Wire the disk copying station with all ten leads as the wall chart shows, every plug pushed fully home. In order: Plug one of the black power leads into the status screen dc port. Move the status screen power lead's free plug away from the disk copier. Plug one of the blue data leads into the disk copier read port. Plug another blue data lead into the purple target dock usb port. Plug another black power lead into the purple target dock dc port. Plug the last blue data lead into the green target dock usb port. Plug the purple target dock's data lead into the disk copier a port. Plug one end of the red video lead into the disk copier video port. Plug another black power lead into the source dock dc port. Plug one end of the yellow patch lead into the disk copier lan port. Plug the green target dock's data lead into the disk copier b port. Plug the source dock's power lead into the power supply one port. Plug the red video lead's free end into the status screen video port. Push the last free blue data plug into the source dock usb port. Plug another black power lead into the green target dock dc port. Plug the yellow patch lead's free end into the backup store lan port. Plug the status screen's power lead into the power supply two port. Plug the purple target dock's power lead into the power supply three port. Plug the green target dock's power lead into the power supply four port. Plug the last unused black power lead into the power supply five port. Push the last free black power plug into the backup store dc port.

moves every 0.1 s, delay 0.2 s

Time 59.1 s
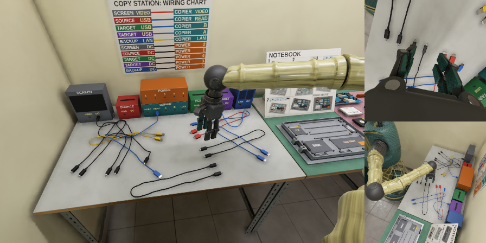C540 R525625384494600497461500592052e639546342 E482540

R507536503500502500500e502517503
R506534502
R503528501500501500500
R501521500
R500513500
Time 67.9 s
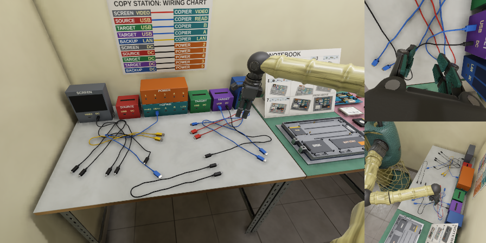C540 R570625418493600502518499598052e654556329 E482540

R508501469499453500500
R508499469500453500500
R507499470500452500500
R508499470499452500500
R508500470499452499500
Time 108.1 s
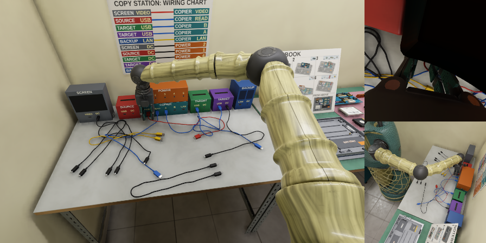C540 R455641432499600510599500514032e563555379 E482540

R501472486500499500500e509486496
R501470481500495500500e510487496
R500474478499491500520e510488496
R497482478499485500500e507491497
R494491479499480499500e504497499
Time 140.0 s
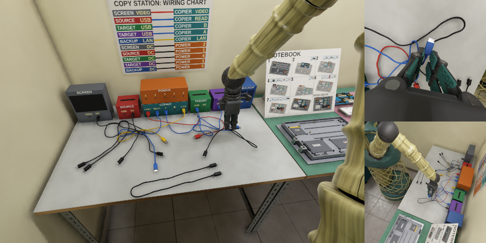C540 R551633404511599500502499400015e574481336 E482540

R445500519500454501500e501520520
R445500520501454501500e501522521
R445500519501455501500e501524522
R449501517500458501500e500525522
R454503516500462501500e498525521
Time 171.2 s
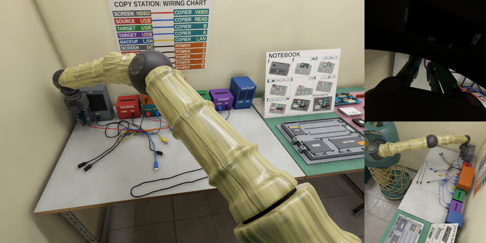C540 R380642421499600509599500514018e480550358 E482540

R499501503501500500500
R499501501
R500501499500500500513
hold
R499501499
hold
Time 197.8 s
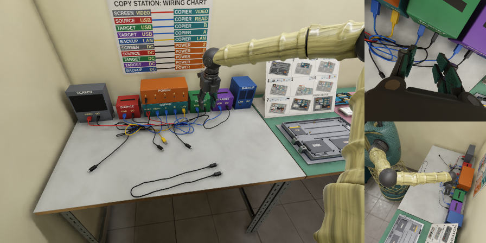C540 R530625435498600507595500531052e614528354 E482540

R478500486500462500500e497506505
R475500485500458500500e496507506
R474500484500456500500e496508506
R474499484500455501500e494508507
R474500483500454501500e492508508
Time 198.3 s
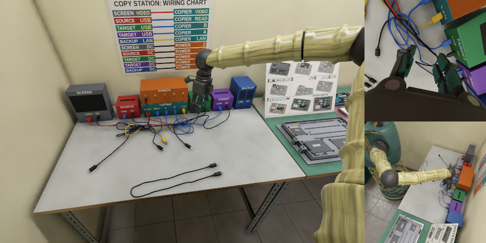C540 R519625428495600504555499583052e614531356 E482540

R473499483500453501500e491507508
R473500483499453500500e490508509
R474500483499454500500e488508510
R474500483499454500500e486507510
R474499483500454501500e484506510
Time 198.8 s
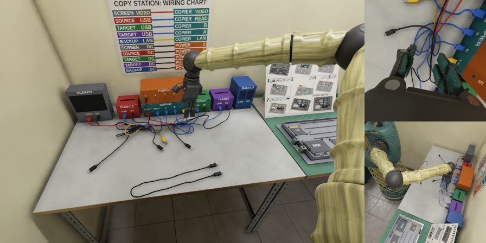C540 R505625419493600498473500596052e609534360 E482540

R474500483499454501500e483506510
R474500483499454501500e481506511
R474500484499454500500e480506511
R474499484499454500500e478505511
R476500484499456500500e478505510
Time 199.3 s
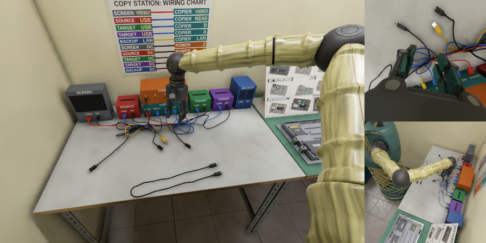C540 R491625410496600492409500542052e600538365 E482540

R477500485499459500500e480503508
R480499487500464500500e482503507
R483500490500470500500
R487499492499476500500
R490500493499482500500
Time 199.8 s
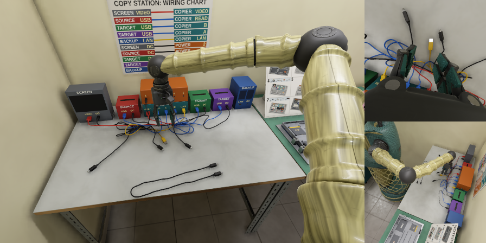C540 R479625403504600491405501469052e589540370 E482540

R493500495500488500500
R496500497500493500500
R498499499500497500500
R499500500500499500500
hold
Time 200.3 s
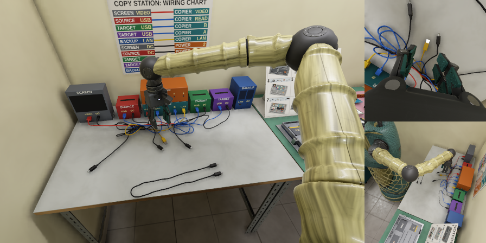C540 R475625400506599491416500446052e584540372 E482540

hold
R501505499500501500469e502505501
R502513498e502509502
R503525496500502500500e502512503
R504534496500503500500e502515504
R504537496500503500500e501516504
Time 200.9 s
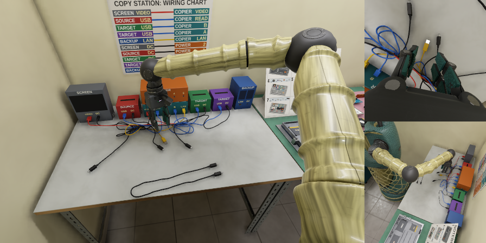C540 R475627400506599491416500446033e585541372 E482540

R503534497500503500500e500515504
R501527498
R500520499
R500512500
R499506501
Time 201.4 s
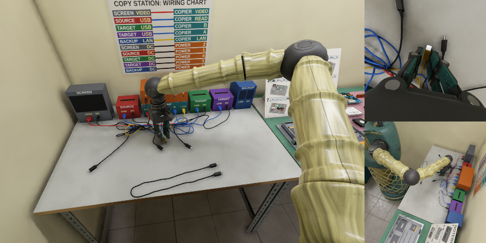C540 R477645398506599491413500450021e584549374 E482540

R496502505
R494501509
R493501511
R495502509
R497502505
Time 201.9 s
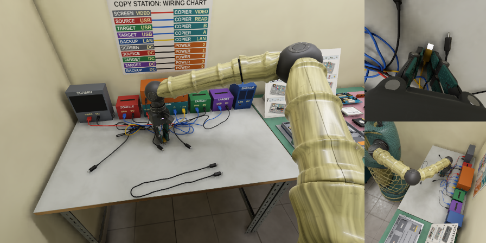C540 R476648400506599491413500450021e582550375 E482540

hold
hold
hold
R499501501501501500490
hold
R499501501500500500500
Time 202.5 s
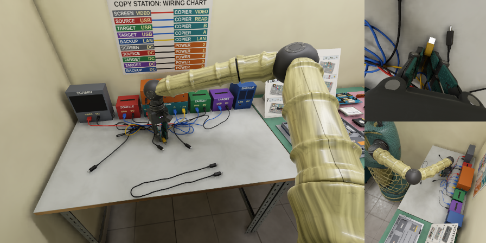C540 R475648403505599491414500450021e580551376 E482540

R500501501e503504500
R501498500
R501493500500500500496
R501482500500501500500
R502470500500502500500e505488496
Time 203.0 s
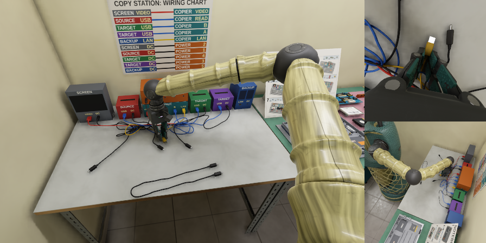C540 R475648403505599491413500450014e581551376 E482540

R505467501500505500500e510486494
R511472503500510500500e513487493
R517482506500516499500e516491493
R522490508500521500500e522496492
R528497509500527500500e526499491
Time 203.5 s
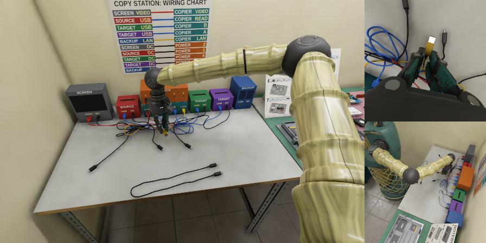C540 R477635403504599491410500457014e585545373 E482540

R535500510500532500500e532499488
R541500512500537500500e537499485
R545499514500541500500e539500483
R548499516500544499500e539500481
R549499516500545499500e538501480
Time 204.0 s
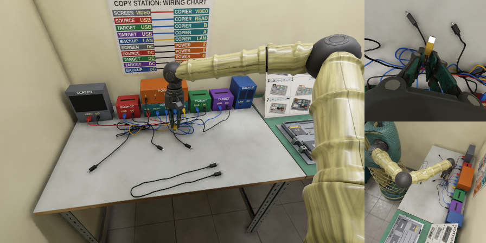C540 R494633409499599490400500509014e601544367 E482540

R549500515500545499500e537502479
R549499516500545500500e535501478
R549500516500546500500e534502477
R549499516500546499500e533504477
R550499516500545499500
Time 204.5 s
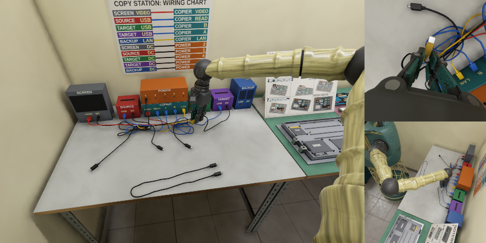C540 R520633417491599493440500580014e621545356 E482540

R550499516500545499500
R550500516500546499500
R550499516500546499500e523505480
R550499516500545499500e522508481
R551500516500545499500e519508483
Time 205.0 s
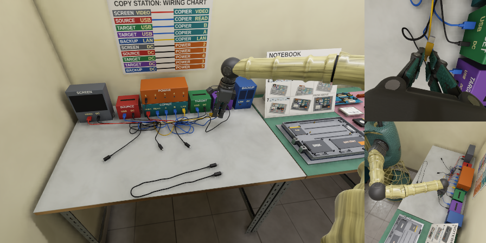C540 R546633426488599501520501598014e637546344 E482540

R548500515500543498500
R543501514500539498500
R536504512501534499500
R531510510501529499500
R526513508501523499500
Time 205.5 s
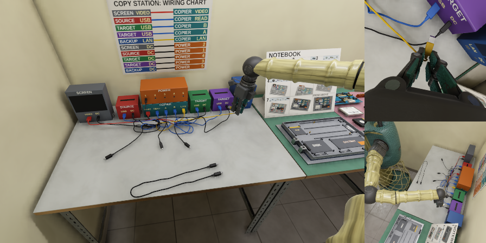C540 R572633434493599508584501554014e646550335 E482540

R519514506500517499500e503508499
R513513504500512499500e502507500
R508511502500507499500
R503506501
hold
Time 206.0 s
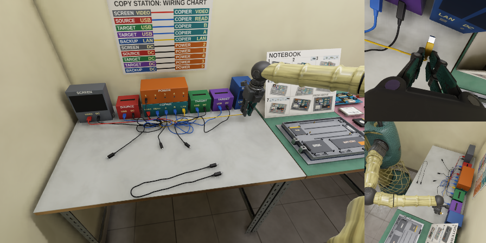C540 R584640438497599511599501517014e649553334 E482540

hold
hold
hold
R499499503501500500490
R499499507
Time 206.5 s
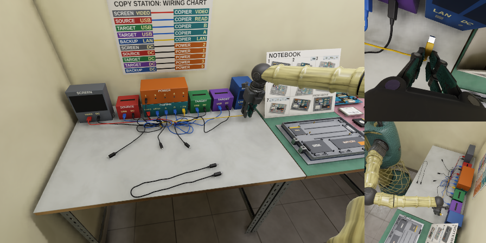C540 R585642439498599511599501514014e649553334 E482540

R498499512
R497499516
R497499516
R498499513
R498499510
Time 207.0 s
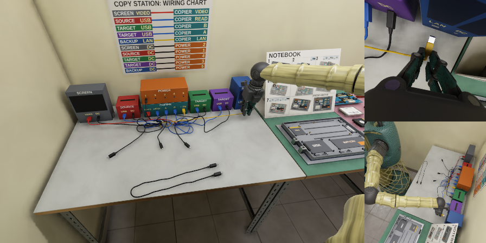C540 R585642443497599511599501513013e646552337 E482540

R498499508
R498499506501499499500
R499500506
hold
hold
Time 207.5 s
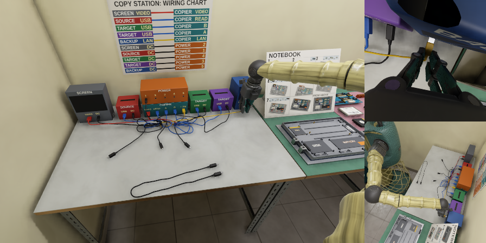C540 R584642448497599511599501514013e642551341 E482540

hold
R499499504
R499499505
R499499508
R498500510502500500500
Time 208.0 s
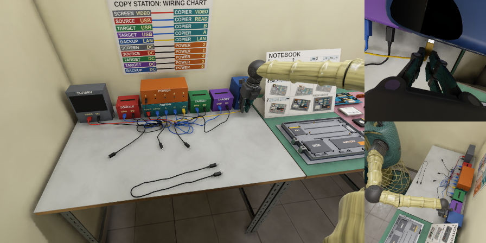C540 R584642449498599511599501514013e641551342 E482540

R497500511
R498500510
hold
hold
R498500506
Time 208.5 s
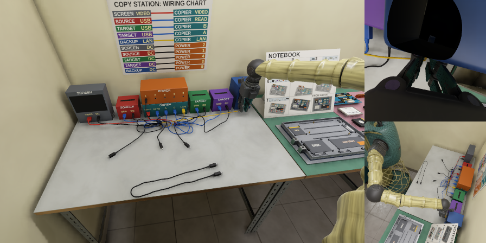C540 R583642451497599510599501514013e640550344 E482540

R498500504502500499500
R499500502501500499500
R499500501500500500513
R499500500
R499500499
hold
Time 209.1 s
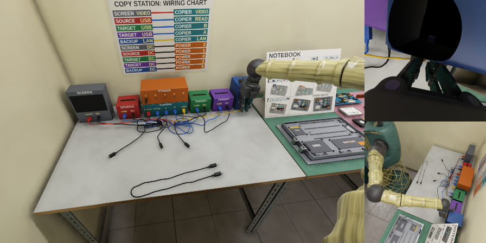C540 R584641451498599510599501513018e640550343 E482540

R498498499
R499494498e503503498
R500488496
R500480491
R499472486500498500500
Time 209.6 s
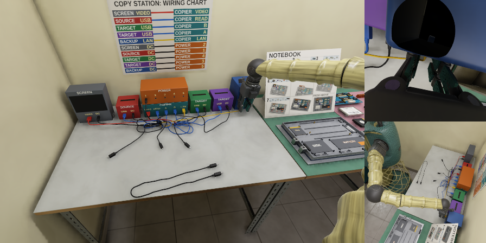C540 R584641450498599510599501513027e640550342 E482540

R496470482500495500500
R492473481500492500525
R486482483499487500500
R479490485499481500500e502499497
R471496485499475500500e498500502
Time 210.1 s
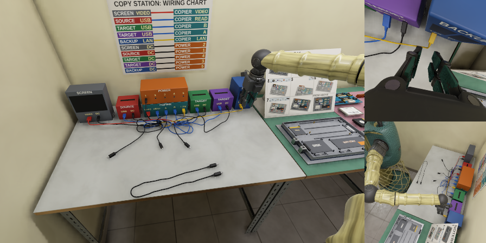C540 R582628443497599511598501520028e646548336 E482540

R466498483499471499500e496499504
R460499481500466499500e492498508
R455500478500461500500e490497510
R451499477499457500500e487495512
R450499476499456500500e483493515
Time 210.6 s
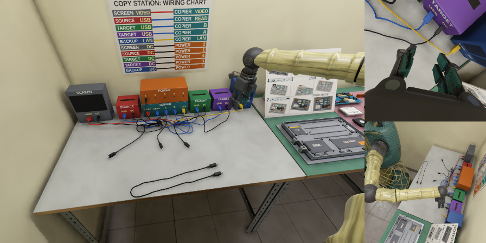C540 R567625434494600508577500563052e644547337 E482540

R449500476499456500500e481495517
R450500476500455500500e480494517
R450500476500455500500e478495518
R449499475500455499500e474494520
R449499476500455500500e471493521
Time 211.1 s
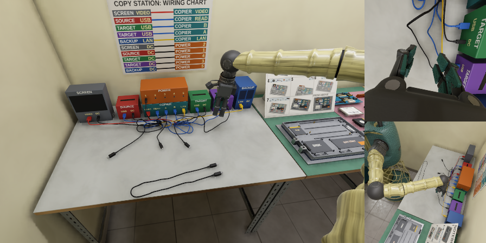C540 R540625422491600500507500600052e635543345 E482540

R449500476500456500500e470495521
R450499476500456500500e467495521
R450500476500455500500e466494520
R450499476500455500500e465496520
R451500477500456500500e463498520
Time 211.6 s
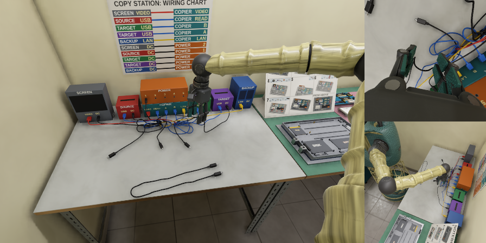C540 R513625409495600494431501572052e619540356 E482540

R453500478500459500500e463498518
R457500480500462500500e465499516
R463499482500467501500
R468499485500472501500
R475500488500478500500
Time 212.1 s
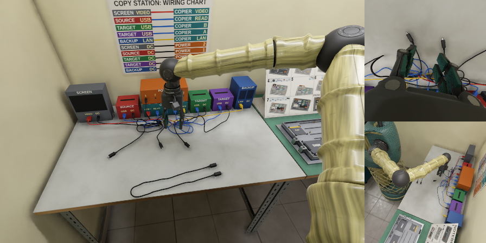C540 R488625397501600493400501502052e599538366 E482540

R480500491500483500500
R486500493500488501500e490503504
R492499496500493501500e495504503
R497500498500497500500
hold
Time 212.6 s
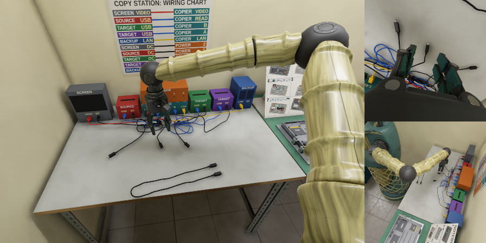C540 R475625391503600494407500463052e588537370 E482540

R500500500
hold
hold
hold
R499506500500499500466
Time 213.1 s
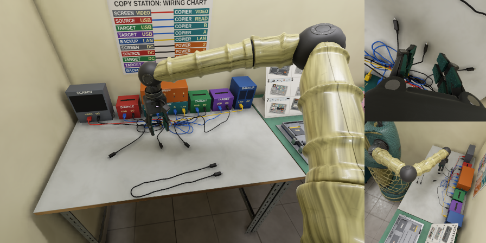C540 R474625390503600494408500461052e587538370 E482540

R499514501
R499526503500498500500
R498534504500497500500e494518507
R497537503e494521508
R498534502500498500500
